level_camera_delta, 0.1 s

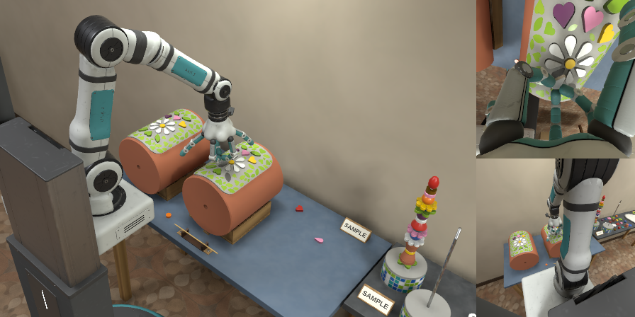R -13 1033 1346, 7 100 -4, 25 -5 -97, 12, tips 0 -14 132, 111 -36 130, 9 12 133, -8 11 132, -113 -36 128. Base. Camera 1298, 3 61 79, 100 -4 0

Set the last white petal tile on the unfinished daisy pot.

R501506499500500500488t500503498i500500500m498498498r501498498l500500500 B500500500
